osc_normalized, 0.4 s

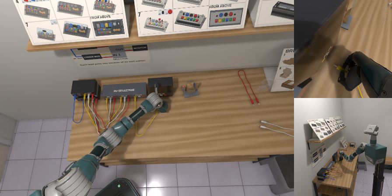R 274 -708 27, 42 23 -88, -53 -72 -44, 1, tips 19 35 106, 19 56 108, 6 45 62, -10 43 56, -22 42 51. Base. Camera -161 -434 1276, 38 -18 -91, -61 -79 -10

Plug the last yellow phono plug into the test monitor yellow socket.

[0.113, -0.092, -0.022, 0.000, 0.000, 0.000, 1.00, 0.001, 0.028, -0.018, 0.005, -0.018, -0.010, 0.000, 0.000, 0.000, 0.000, 0.000, 0.000, 0.000, 0.000, 0.000, 0.000, 0.000, 0.000]
